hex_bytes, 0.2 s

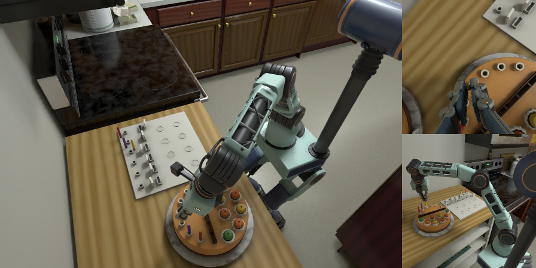R -47 713 336, -36 93 8, 23 1 97, 8. Base. Camera 1759, 1 75 66, 100 -1 0

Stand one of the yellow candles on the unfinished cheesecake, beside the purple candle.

7EC808857800800800F55800800800
